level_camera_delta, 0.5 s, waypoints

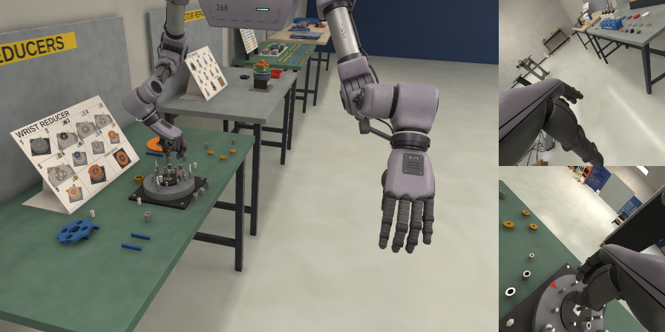R -260 568 1178, 0 100 -1, 100 0 -3, 22, tips 16 29 125, 22 64 126, 5 66 126, -11 40 66, -27 38 59. L 263 392 541, 0 100 0, 26 0 97, 96, tips 15 12 123, 26 -105 124, 5 -106 125, -16 -106 122, -40 -102 103. Base. Camera 692, 1 46 89, 100 -3 0

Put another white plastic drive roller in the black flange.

R558575621500487499499t500500500i500500500m500498500r500500500l500500500 L500500500500500500500
